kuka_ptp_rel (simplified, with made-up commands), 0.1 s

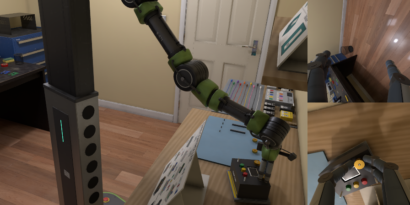R joints 87 37 40 39 -87 74, 180 -786 950, 0 0 -100, -97 -23 0, 21, tips 0 -19 146, 12 18 147, -12 18 147. L joints 81 -1 88 0 -83 -46, 216 646 918, 54 41 -74, -62 -40 -67, 126, tips 0 75 145, 12 -74 147, -12 -74 147. Torso joints 822. Base. Camera -751 -1027 1620, 69 59 -41, 66 -75 3

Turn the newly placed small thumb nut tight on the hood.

R: PTP_REL {A1 -0.04, A2 -0.20, A3 0.33, A4 0.00, A5 0.13, A6 0.10}
R: GRIP(17.6)
R: SET_thumb({thumb_x 0.0, thumb_y -1.0, thumb_z -0.9})
R: SET_index({index_x 0.0, index_y 1.2, index_z 0.1})
R: SET_middle({middle_x 0.0, middle_y 1.4, middle_z -0.9})
